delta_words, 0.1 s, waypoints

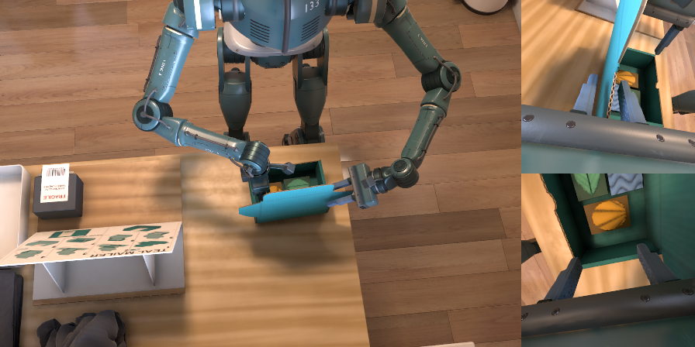R 28 1454 528, 7 100 1, 17 0 -99, 79. L 218 1401 474, -86 50 -14, -17 -2 98, 30. Base. Camera 2323, 2 93 36, 100 -2 0

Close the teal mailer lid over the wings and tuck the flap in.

R left 28 up 9 away 1 tipaway 1 tipright 7 close 5 L left 1 tipaway 0 close 30 B500501500
